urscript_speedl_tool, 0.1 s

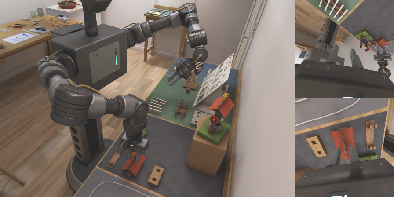R -16 750 559, 0 100 0, -92 0 39, 28. L 155 568 923, -66 75 -7, 12 1 -99, 36. Base. Camera 823, 4 60 80, 100 -6 0

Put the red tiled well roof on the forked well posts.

speedl(in_tool([0.000, 0.000, 0.000, 0.00, 0.00, 0.00]), a=5) # right
rq_move(191) # right
speedl(in_tool([0.000, 0.000, 0.000, 0.00, 0.00, 0.00]), a=5) # left
rq_move(170) # left
set_base([0.000, 0.000, 0.00])
